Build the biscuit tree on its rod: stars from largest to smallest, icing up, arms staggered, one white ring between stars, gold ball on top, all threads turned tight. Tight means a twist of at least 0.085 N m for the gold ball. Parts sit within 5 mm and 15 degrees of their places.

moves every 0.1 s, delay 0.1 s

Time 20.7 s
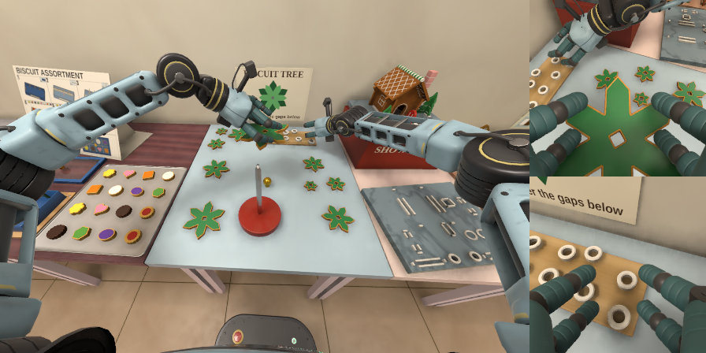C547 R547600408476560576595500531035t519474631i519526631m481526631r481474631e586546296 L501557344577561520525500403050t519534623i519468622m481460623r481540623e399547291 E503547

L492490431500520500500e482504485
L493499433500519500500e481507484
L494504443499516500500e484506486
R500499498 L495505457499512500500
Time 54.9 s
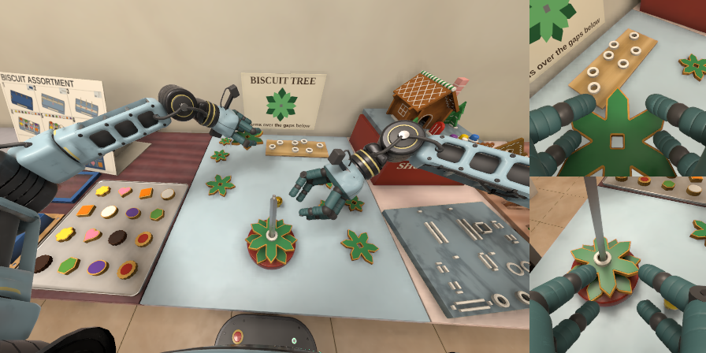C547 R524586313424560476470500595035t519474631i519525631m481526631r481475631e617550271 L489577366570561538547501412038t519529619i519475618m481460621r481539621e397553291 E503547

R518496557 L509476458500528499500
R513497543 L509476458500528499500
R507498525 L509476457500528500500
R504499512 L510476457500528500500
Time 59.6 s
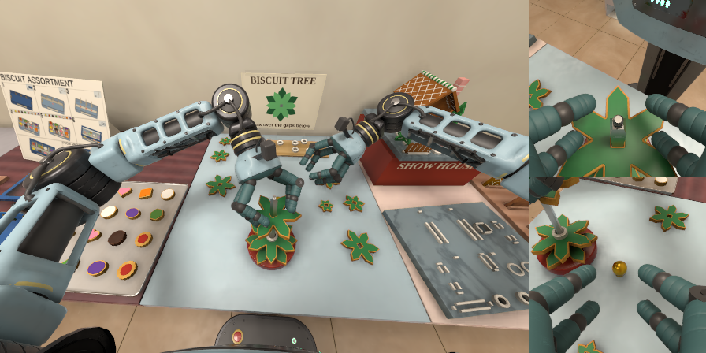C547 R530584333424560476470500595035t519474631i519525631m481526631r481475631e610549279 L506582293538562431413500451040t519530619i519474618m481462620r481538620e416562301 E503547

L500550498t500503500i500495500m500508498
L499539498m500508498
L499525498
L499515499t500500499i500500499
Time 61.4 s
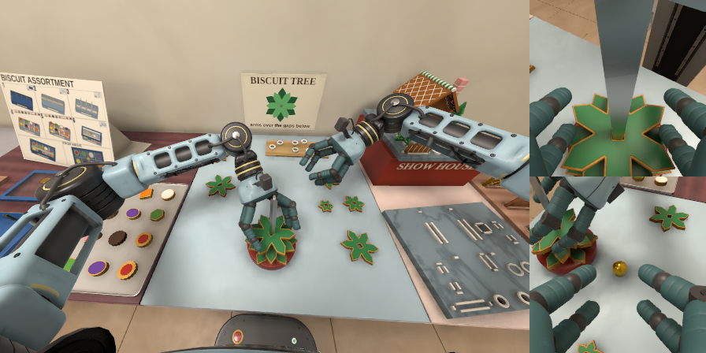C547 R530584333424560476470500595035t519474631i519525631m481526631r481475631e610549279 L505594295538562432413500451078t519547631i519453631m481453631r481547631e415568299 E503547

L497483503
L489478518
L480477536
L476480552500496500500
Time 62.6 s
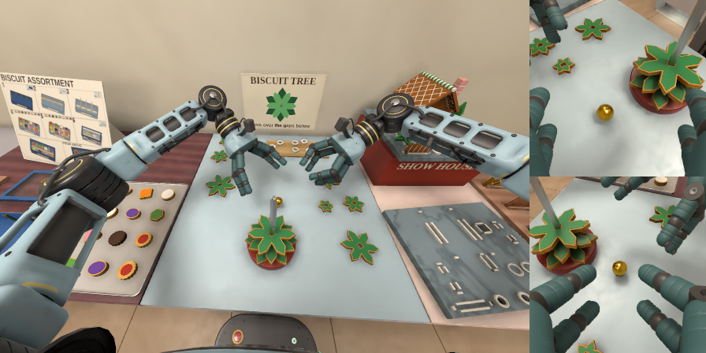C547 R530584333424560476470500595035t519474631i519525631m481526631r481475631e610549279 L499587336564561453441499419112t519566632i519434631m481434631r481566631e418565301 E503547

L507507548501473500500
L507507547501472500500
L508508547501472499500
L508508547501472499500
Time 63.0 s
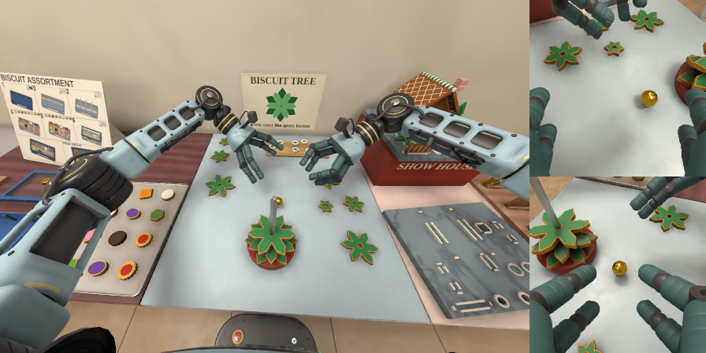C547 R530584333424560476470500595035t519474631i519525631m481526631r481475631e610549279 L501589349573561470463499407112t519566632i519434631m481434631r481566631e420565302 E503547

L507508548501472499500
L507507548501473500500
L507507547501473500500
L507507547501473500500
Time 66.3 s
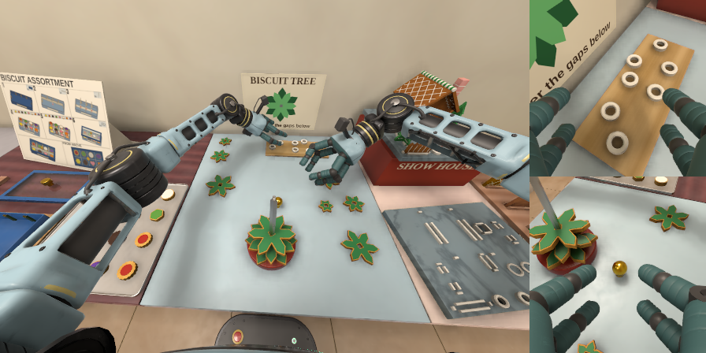C547 R530584333424560476470500595035t519474631i519525631m481526631r481475631e610549279 L508596396571560537546500411071t519542631i519455631m481456631r481545632e437563305 E503547

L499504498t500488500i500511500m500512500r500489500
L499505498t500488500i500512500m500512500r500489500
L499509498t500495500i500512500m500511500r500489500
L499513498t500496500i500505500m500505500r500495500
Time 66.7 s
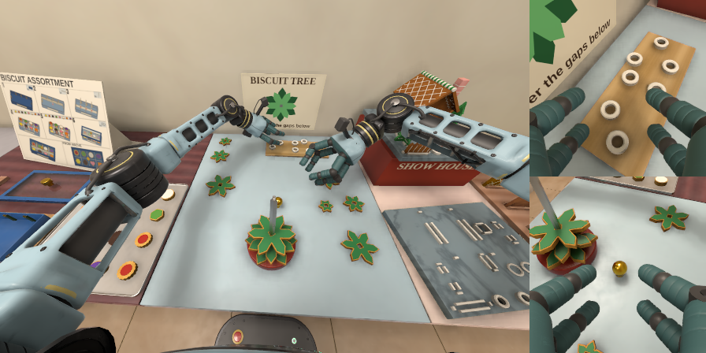C547 R530584333424560476470500595035t519474631i519525631m481526631r481475631e610549279 L508598396571560537546500411045t519528631i519468631m481469631r481533632e437564305 E503547

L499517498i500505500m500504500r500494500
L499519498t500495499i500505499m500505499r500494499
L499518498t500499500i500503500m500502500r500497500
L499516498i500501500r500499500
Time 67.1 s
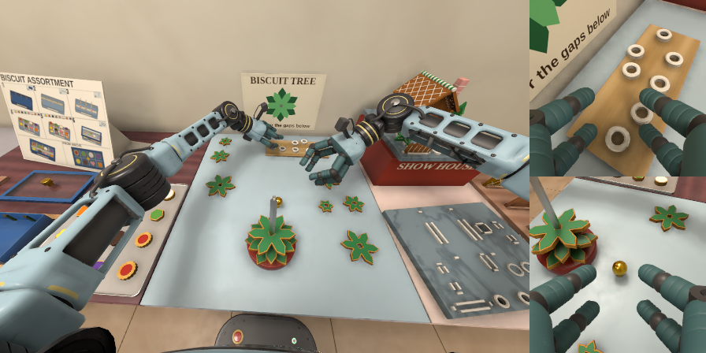C547 R530584333424560476470500595035t519474631i519525631m481526631r481475631e610549279 L508603396571560537546500411034t519524631i519474631m481475631r481526631e438567305 E503547

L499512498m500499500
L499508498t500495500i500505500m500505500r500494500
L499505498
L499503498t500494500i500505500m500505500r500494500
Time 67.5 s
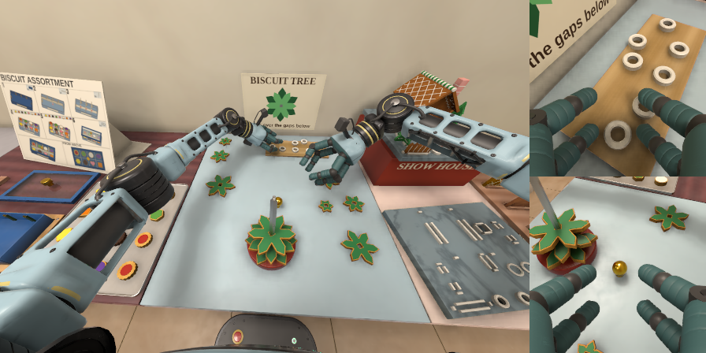C547 R530584333424560476470500595035t519474631i519525631m481526631r481475631e610549279 L508607396571560537546500411028t519521631i519478631m481478631r481522631e439568305 E503547

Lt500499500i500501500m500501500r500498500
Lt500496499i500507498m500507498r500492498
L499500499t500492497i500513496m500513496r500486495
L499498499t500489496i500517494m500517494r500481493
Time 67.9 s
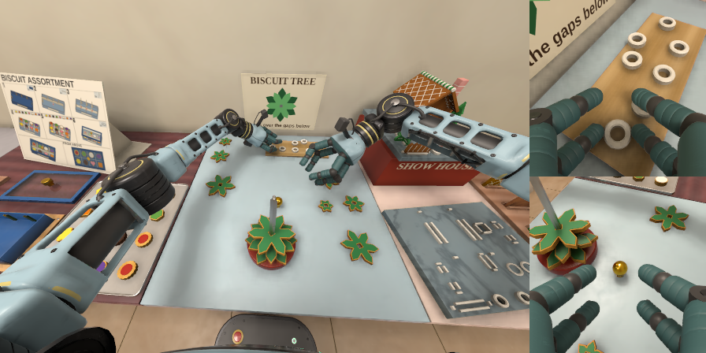C547 R530584333424560476470500595035t519474631i519525631m481526631r481475631e610549279 L508608396571560537546500411015t519516630i519485630m481482631r481519631e439569305 E503547

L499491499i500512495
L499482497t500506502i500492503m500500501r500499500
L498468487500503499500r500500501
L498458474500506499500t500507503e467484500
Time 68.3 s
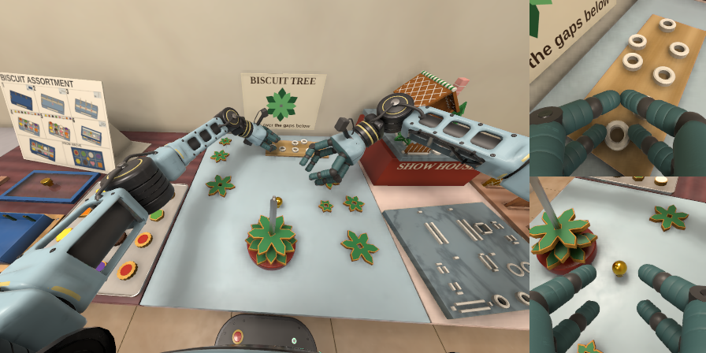C547 R530584333424560476470500595035t519474631i519525631m481526631r481475631e610549279 L508605395571560537546500411007t519513629i519490628m481481631r481518631e437567305 E503547

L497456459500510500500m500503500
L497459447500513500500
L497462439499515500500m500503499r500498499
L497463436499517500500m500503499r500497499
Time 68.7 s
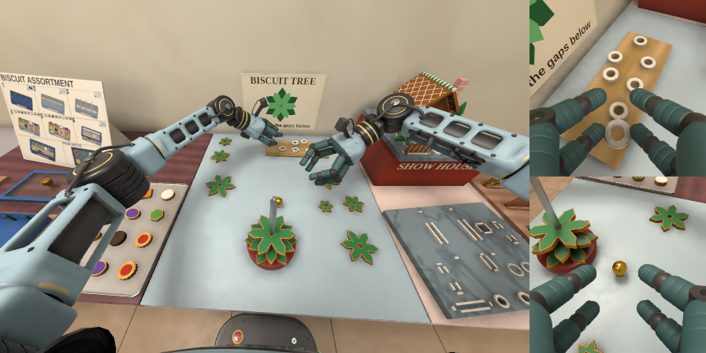C547 R530584333424560476470500595035t519474631i519525631m481526631r481475631e610549279 L507590382575560529536501407019t519518631i519482631m481481632r481519632e422562303 E503547

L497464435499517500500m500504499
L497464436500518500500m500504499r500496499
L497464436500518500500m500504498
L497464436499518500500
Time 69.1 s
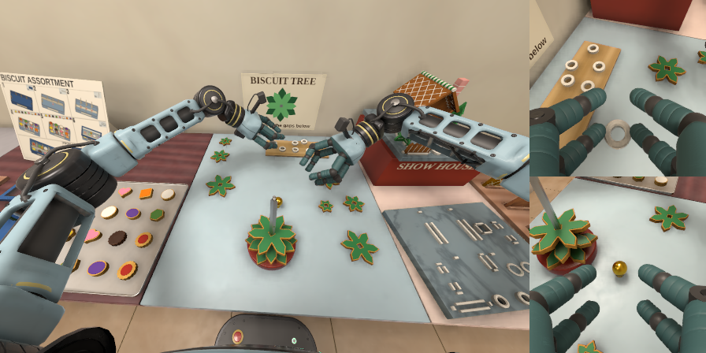C547 R530584333424560476470500595035t519474631i519525631m481526631r481475631e610549279 L507581365578560517521501402019t519518631i519482631m481481632r481519632e411559299 E503547

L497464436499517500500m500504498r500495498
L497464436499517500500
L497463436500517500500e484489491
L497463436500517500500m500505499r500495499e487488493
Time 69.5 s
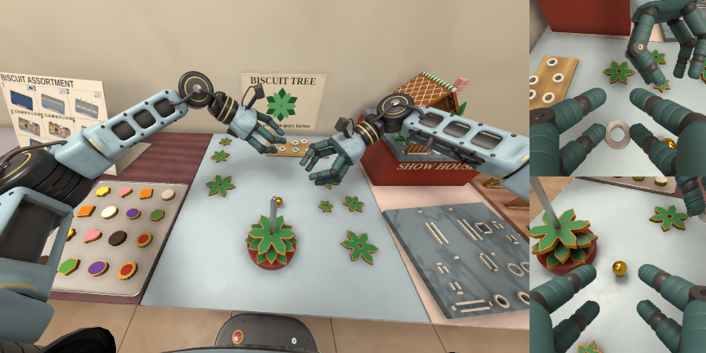C547 R530584333424560476470500595035t519474631i519525631m481526631r481475631e610549279 L506568343580560502502501400019t519518631i519482631m481481631r481519631e405557296 E503547

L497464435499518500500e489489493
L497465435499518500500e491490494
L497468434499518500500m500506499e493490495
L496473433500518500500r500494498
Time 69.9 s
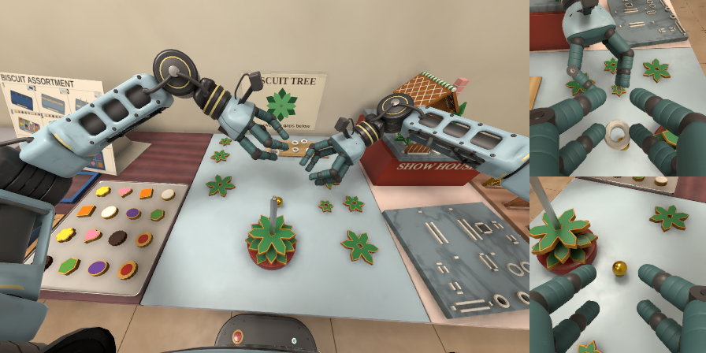C547 R530584333424560476470500595035t519474631i519525631m481526631r481475631e610549279 L506559325579560489486500401019t519518631i519482631m481481631r481519631e401553293 E503547

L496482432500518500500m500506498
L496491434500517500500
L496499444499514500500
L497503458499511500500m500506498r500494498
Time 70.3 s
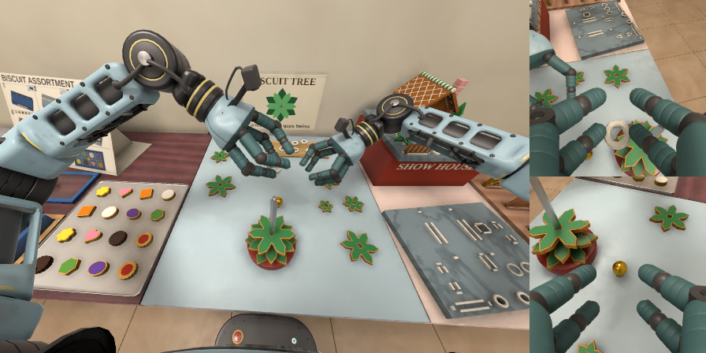C547 R530585333424560476470500595035t519474631i519525631m481526631r481475631e610549279 L505554303576560475468501405019t519518631i519482631m481482631r481518631e399552291 E503547

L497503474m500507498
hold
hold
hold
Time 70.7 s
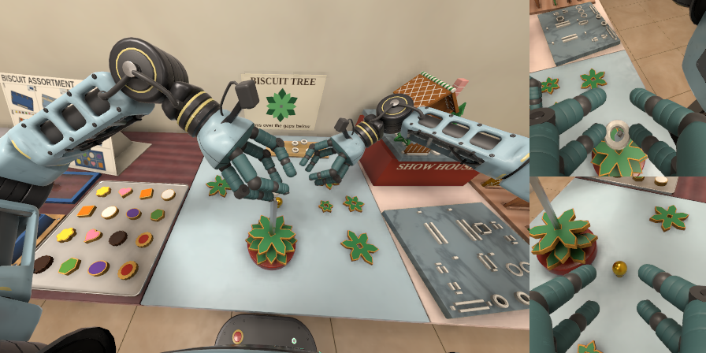C547 R530585333424560476470500595035t519474631i519525631m481526631r481475631e610549279 L504555296574560470463500407019t519518631i519482631m481482631r481518631e398553291 E503547

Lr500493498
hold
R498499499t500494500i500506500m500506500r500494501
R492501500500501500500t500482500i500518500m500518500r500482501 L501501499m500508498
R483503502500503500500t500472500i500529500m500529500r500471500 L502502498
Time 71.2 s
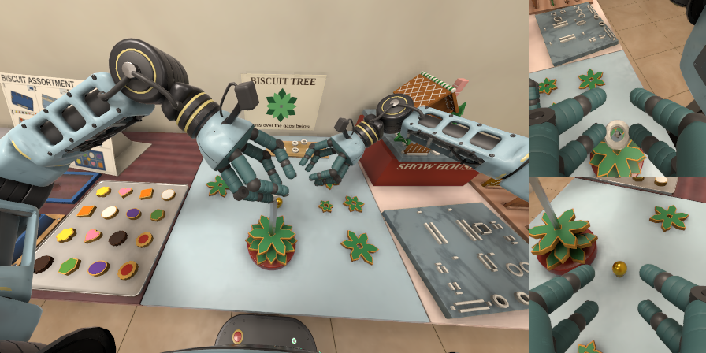C547 R529585333424560476470500595057t519462632i519535632m481536632r481465632e610549279 L505555296574560470462500407019t519518631i519482631m481482631r481518631e398554291 E503547

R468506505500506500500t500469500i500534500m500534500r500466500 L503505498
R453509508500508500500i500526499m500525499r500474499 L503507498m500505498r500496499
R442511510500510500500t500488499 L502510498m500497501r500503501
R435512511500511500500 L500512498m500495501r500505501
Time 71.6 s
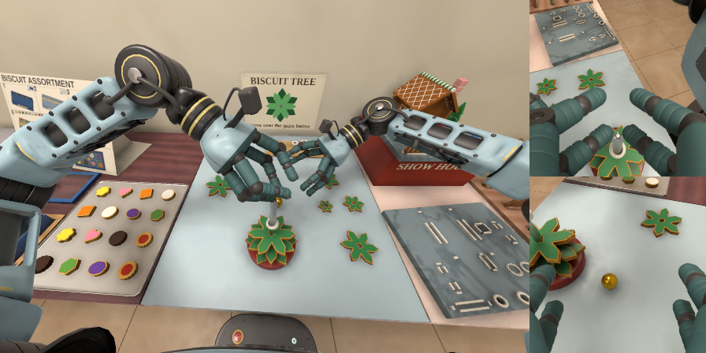C547 R518587335423561481476500597112t519436631i519564631m481564631r481436631e605550284 L506557296574560470462500407019t519518631i519482631m481488630r481513630e398554291 E503547

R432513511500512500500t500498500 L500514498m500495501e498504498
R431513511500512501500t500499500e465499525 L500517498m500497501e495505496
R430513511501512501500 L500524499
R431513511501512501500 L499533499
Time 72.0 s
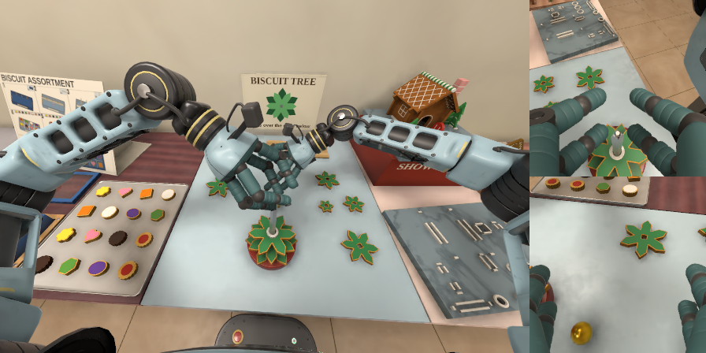C547 R497591339421560490488501599112t519434631i519566631m481565631r481434631e595550291 L506562296574560470462500407019t519518631i519482631m481483631r481517631e397556290 E503547

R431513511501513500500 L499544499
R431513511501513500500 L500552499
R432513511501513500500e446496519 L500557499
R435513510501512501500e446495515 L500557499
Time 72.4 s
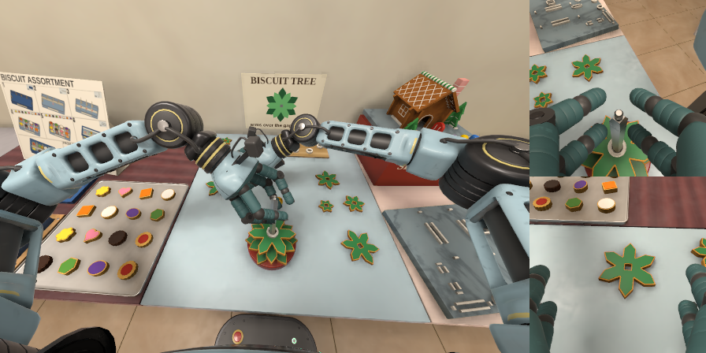C547 R473596343421561501502501600112t519434631i519566631m481566631r481434631e580549298 L506579296574560470462500407019t519518631i519482631m481483631r481517631e395562288 E503547

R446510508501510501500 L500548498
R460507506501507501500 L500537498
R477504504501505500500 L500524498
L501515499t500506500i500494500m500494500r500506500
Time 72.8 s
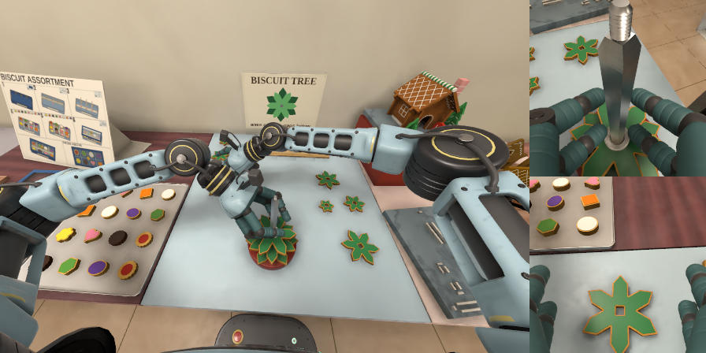C547 R461598345421560508510501600112t519434631i519566631m481566631r481434631e568548301 L506590296574560470462500407020t519518631i519482631m481483631r481518631e394567286 E503547

L501508499t500508500i500492500m500492500r500508500
R499499499 Lm500492500
hold
Lm500498500
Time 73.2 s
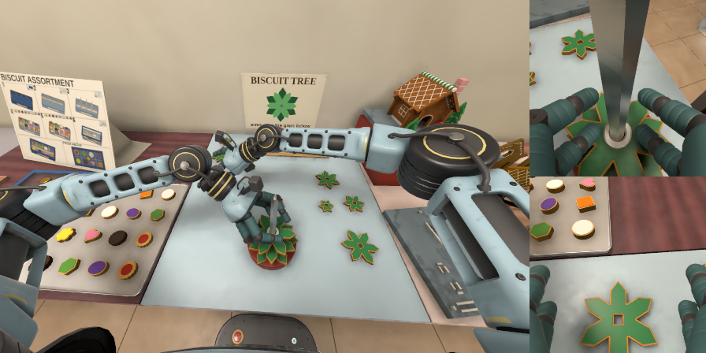C547 R460599346421561508511500599112t519434631i519566631m481566631r481434631e567547301 L506592296574560470462500407034t519525631i519475631m481475631r481525631e394568285 E503547

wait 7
R502500499 L502500499
hold
hold
hold
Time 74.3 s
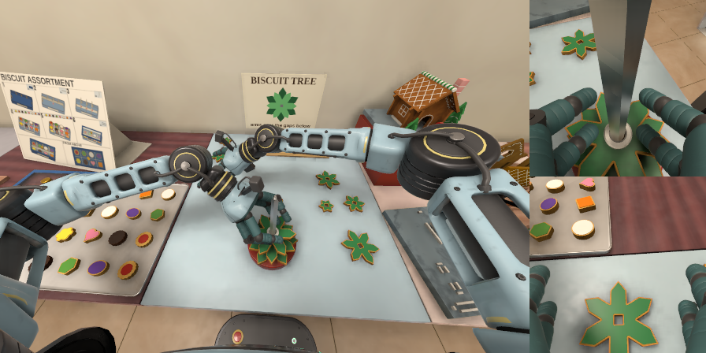C547 R460599346421561509511500599112t519434631i519566631m481566631r481434631e567548301 L506592296574560470462500407035t519526631i519474631m481474631r481525631e394568285 E503547

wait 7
Lm500500499
hold
hold
hold
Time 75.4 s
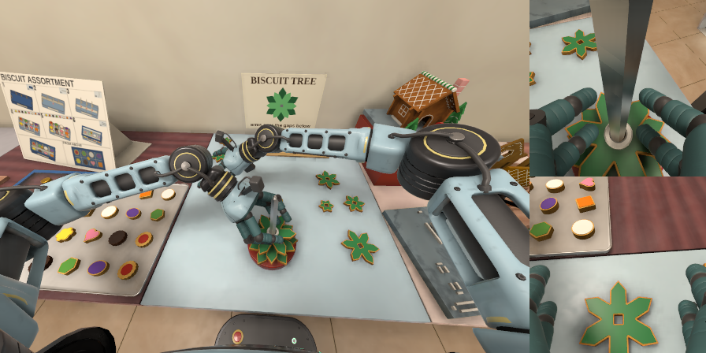C547 R460599346421561509511500599112t519434631i519566631m481566631r481434631e567548301 L506592296574560470462500407035t519526631i519474631m481474631r481525631e394568285 E503547

Rt500507500i500492500m500493500r500507500 L500491499
Rt500512500i500488500m500488500r500512500 L496483501m500500501e498492500
R501501499t500511500i500488500m500488500r500512500 L480477508e490489492
R501502499t500511500i500489500m500489500r500511500 L463476515e480486482
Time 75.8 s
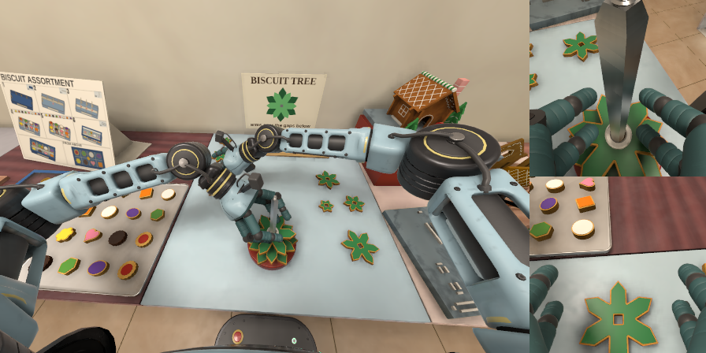C547 R460599346421560509511500599092t519446631i519555631m481554631r481445631e567548301 L503587297574560470462500407035t519526631i519474631m481474631r481525631e393566285 E503547

R500504499t500511500i500489500m500489500r500511500 L448474519
R500506499t500501500i500498500m500498500r500502500 L441470519
R500513499t500504500i500491500m500491500r500509500 L441461514
R501520499t500504499i500496500m500496499r500504500 L444454507
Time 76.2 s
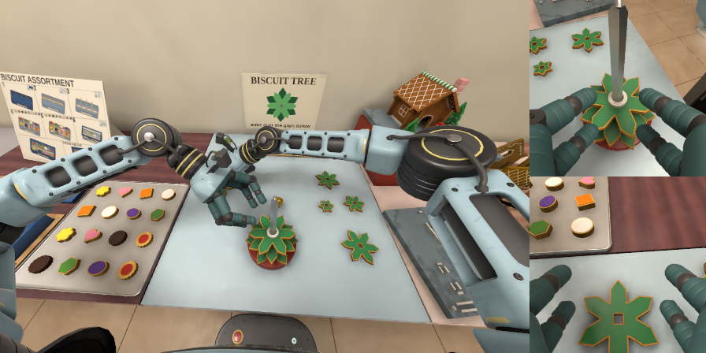C547 R460602346421561509511500599077t519453631i519546631m481546631r481454631e567549301 L485578303574560470463500407035t519526631i519474631m481474631r481525631e385562276 E503547

R501524499500500501500t500504500 L447447502
R501525499t500501500i500498500m500498500r500502500 L450444498
R500520499t500506500i500490500m500490499r500510500 L451443497
R498516499t500502500i500497500m500497500r500503500 L454445496
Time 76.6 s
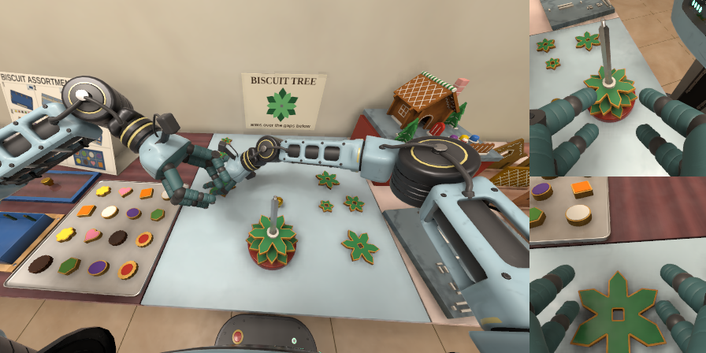C547 R460609346420560508511500599065t519458631i519540631m481539631r481460631e566554301 L469561303574560471463500407035t519526631i519474631m481474631r481525631e380556268 E503547

R496511500t500506500i500493500m500492499r500507500 L461454497
R496508500t500506499i500491499m500491498r500509499 L471465497
R495509500t500507499i500490499m500490498r500511499 L482479498499501500500
R495510500t500504499m500491498
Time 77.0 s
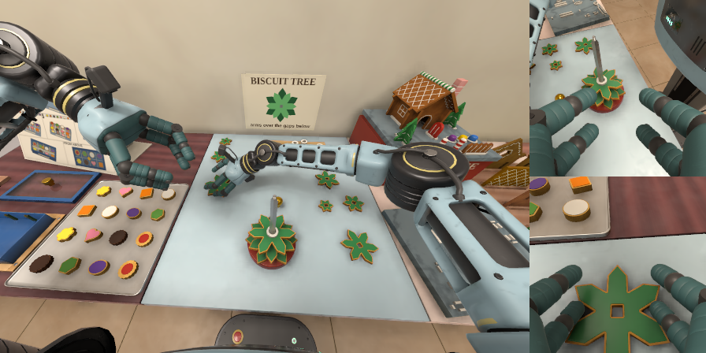C547 R459610347420560508511501599052t519464630i519533631m481537629r481461631e564556302 L460551303574560470463500407035t519526631i519474631m481474631r481525631e378554266 E503547

R495510500t500499499i500502500m500496499r500505501
Rm500496499r500505501 L499499501
R496509499t500498499
R497506499m500496499r500505500
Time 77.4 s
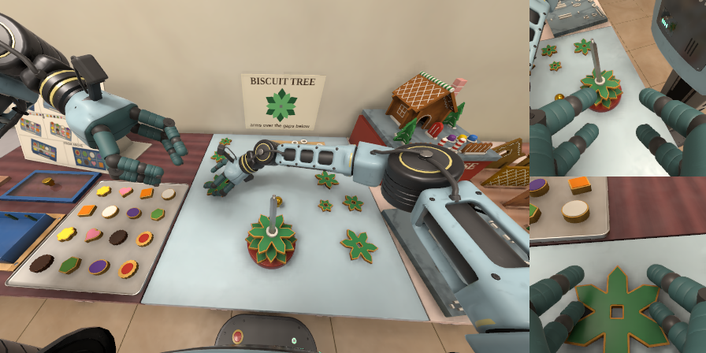C547 R458610347420560508511501599054t519464629i519534631m481537628r481461630e563557302 L460550303574560469462500408035t519526631i519474631m481474631r481525631e378554266 E503547

R497499499i500500499
R498489498t500500499m500496499
R501471495502498500500
R507452490501497500500
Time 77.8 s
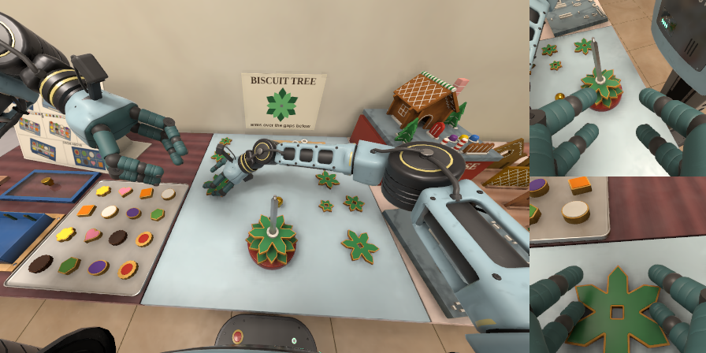C547 R458606346421560508510501599054t519464628i519534630m481537627r481461630e565554301 L460550302574560469462500408035t519526631i519474631m481474631r481525631e379554265 E503547

R517441482501493500500m500496499e523466495
R524439474501490500500 Le501497499
R528441468500487500500r500505499
R531443465500486501500
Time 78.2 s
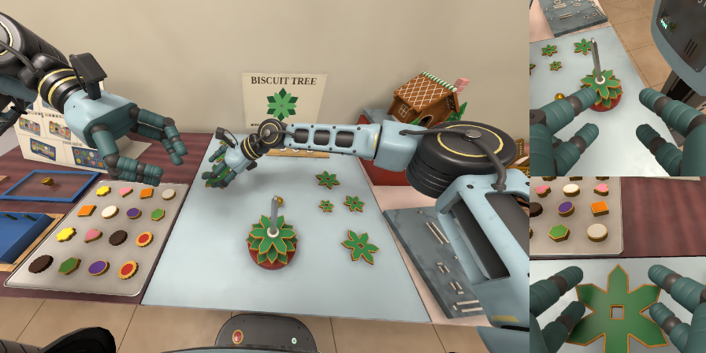C547 R464590340420560502502500600054t519464628i519534630m481537627r481461630e573544300 L460550302574560469462500408035t519526631i519474631m481474631r481525631e379553265 E503547

R533444463500485500500t500500499
R534445462500484500500m500496499
R534445461500484500500i500500499
R534445461499484500500
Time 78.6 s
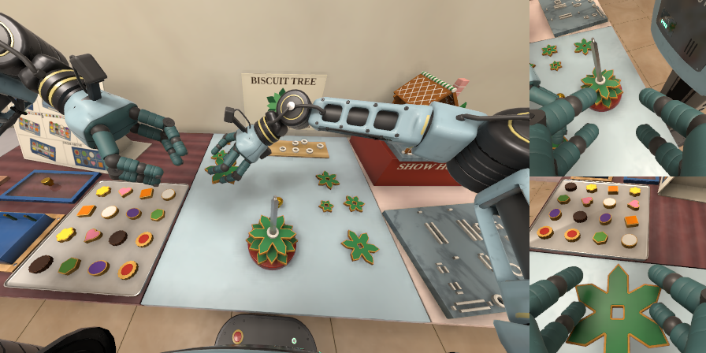C547 R473573329421560490487499599054t519464627i519534630m481537627r481462630e584538295 L460550302574560469462500408035t519526631i519474631m481474631r481525631e379553265 E503547

R535448460499484500500e526487484
R537451458499483500500m500496499r500505499e526488483
R540461453500483500500e528491481
R542471449500482500500
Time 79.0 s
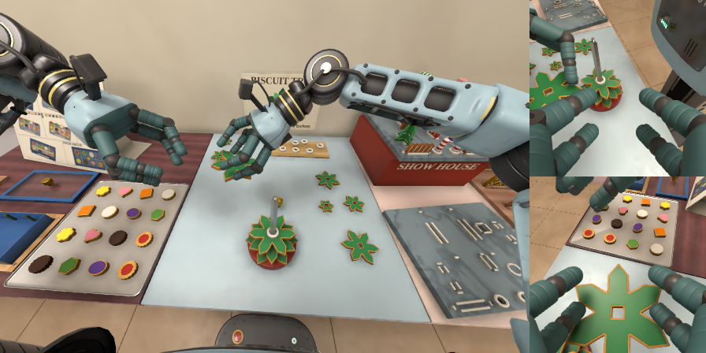C547 R484558316423560477471500596054t519464627i519534629m481537626r481462629e592534290 L460550302574560469462500408035t519526631i519474631m481474631r481525631e379553265 E503547

R543485446500483500500
R542496446499484500500
R535503455499487500500i500500499
R526505465499490500500
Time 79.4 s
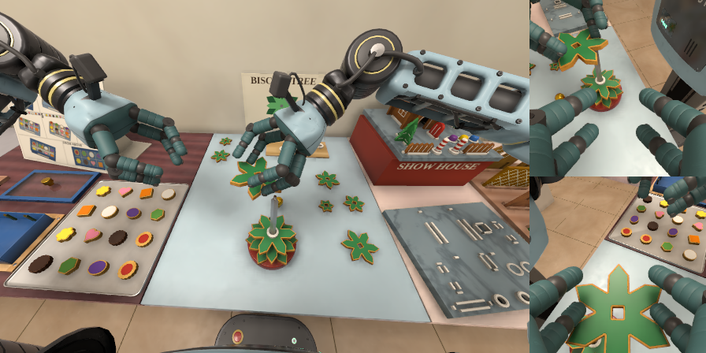C547 R497555300428560465456499590054t519464627i519533629m481537626r481462629e603536283 L460550302574560469462500408035t519526631i519474631m481474631r481525631e379553265 E503547

R516503478t500501499
Rm500495499
hold
Rr500505499
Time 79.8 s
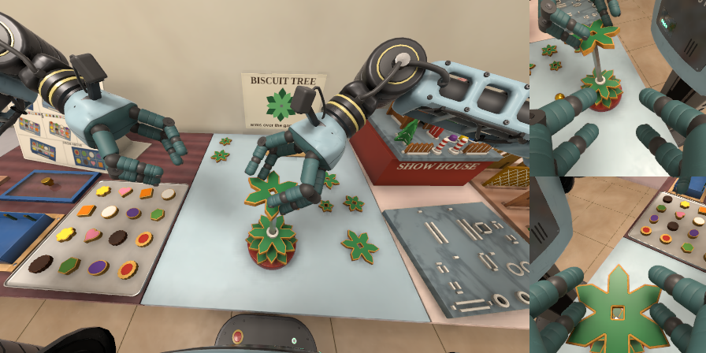C547 R501556295430560461452500587053t519465626i519533628m481537626r481462629e606538281 L460550302574560469462500408035t519526631i519474631m481474631r481525631e379553265 E503547

R501500498500499500500m500495499
hold
hold
R501499499m500496499r500505499
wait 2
Ri500500499
Rm500495499
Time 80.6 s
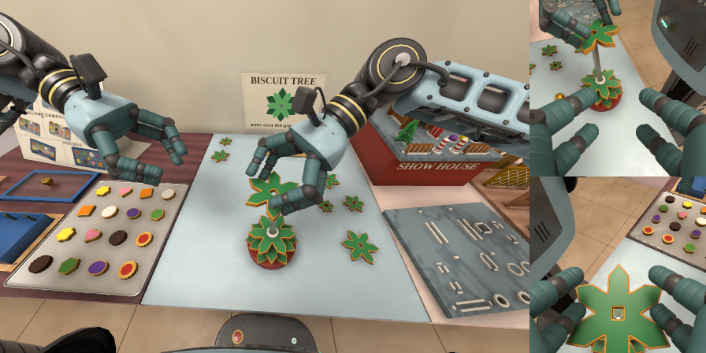C547 R501556295430560461451500587052t519465625i519533627m481537625r481462628e606538281 L460550302574560469462500408035t519526631i519474631m481474631r481525631e379553265 E503547

hold
Rt500500499
hold
Rr500505499
Rm500495499
hold
Rm500495499r500505499
hold
Rm500496499r500505499
hold
Rr500505499
Ri500500499m500495498
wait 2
Rt500500499r500505499
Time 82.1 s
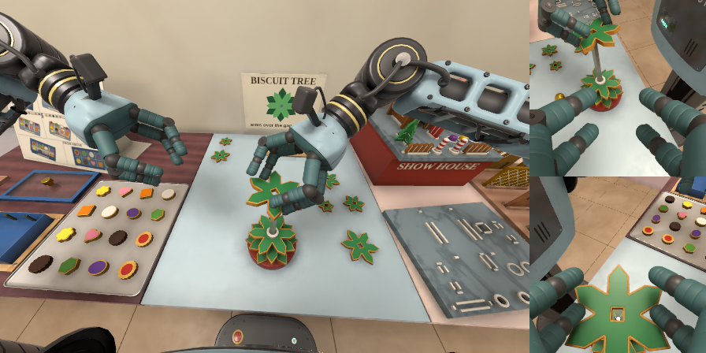C547 R501556295430560461451500587052t519465625i519533626m481536624r481462627e606538281 L460550302574560469462500408035t519526631i519474631m481474631r481525631e379553265 E503547

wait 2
Rr500505499
hold
R501500499500500499500 L502500501
R501501500501499498500r500505499 L505503506500498500500
R501503500502498496500 L511508514501496500500
R501506500502497496500 L519516526501492500500
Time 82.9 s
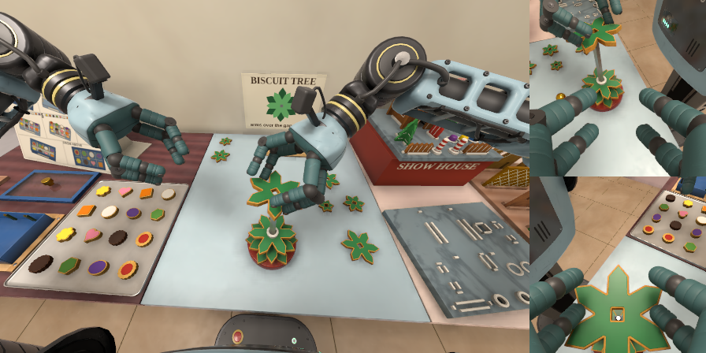C547 R501556295432562461450500587052t519465624i519533626m481536624r481462627e605537282 L461551305575560471464500407035t519526631i519474631m481474631r481525631e379553266 E503547

R501509499502497496500i500499499e497496502 L526522537501489500500
R501512499 L532526545500486500500
R502514499 L535528550500485500500
R501515499 L536529552501484500500
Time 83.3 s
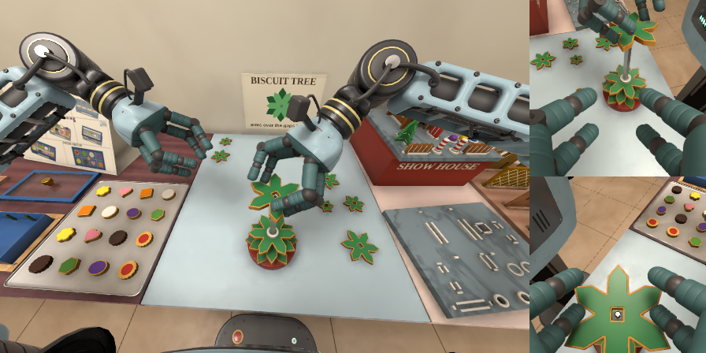C547 R501560295435564460448500585051t519465624i519532625m481536624r481462627e605537282 L469558317577560480475499403035t519526631i519474631m481474631r481525631e383556274 E503547

R501516499m500495498 L537530553501484500500e521506529
R501519499t500500499r500505499 L537530553501484500500
R501525499 L537530553501484500500
R502536499r500505499e503513501 L537530553501483500500
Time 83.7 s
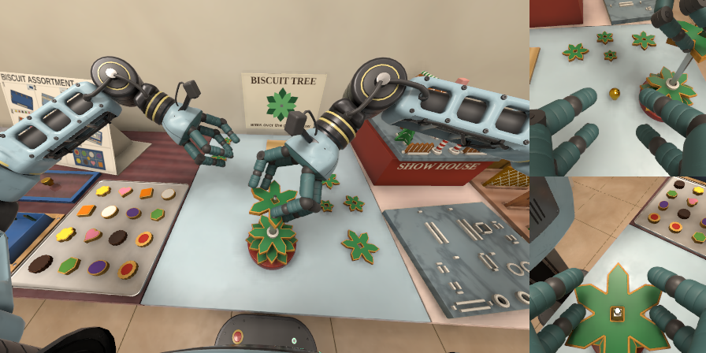C547 R501566295435564460448500585051t519465624i519532625m481536623r481463626e605539283 L482568336580560494492499400035t519526631i519474631m481474631r481525631e390558283 E503547

R502547500e504516501 L537530554501483500500
R502554499t500501500r500505499e504518501 L537530553501483500500
R502554499 L537530553501484500500
R502547499r500505499 L537530553501483500500
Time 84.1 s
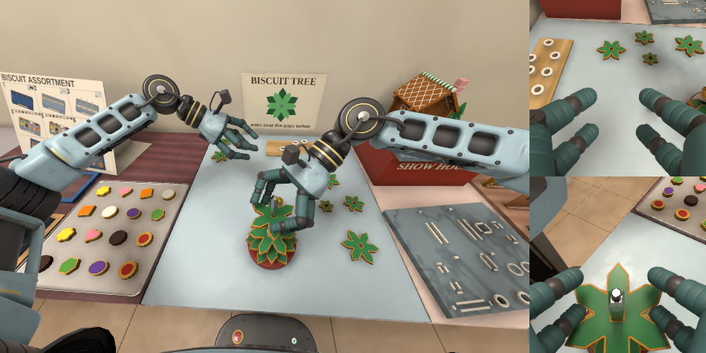C547 R501580295435564460448500585051t519465624i519532625m481536623r481463626e606545283 L491577351580560505507499400035t519526631i519474631m481474631r481525631e399560291 E503547

R502536499t500500499i500500499 L537530554501483500500
R502524500 L537530554501483500500
R502515500 L537530554501483500500
R502509500m500495498r500504498 L537530553501484501500
